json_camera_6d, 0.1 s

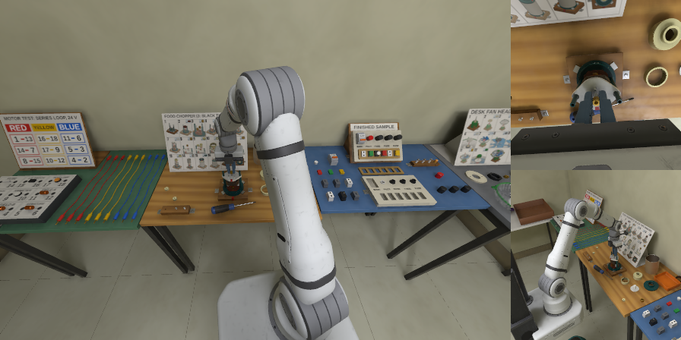R -106 1 809, -1 71 70, 100 -2 3, 10. Base. Camera 710, 0 -71 -71
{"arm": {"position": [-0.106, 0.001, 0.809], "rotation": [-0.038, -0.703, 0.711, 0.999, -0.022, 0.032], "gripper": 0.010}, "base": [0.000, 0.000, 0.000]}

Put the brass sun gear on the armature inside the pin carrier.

{"arm": {"position": [-0.106, 0.003, 0.812], "rotation": [-0.038, -0.703, 0.710, 0.999, -0.022, 0.032], "gripper": 0.000}, "base": [0.000, 0.000, 0.000]}
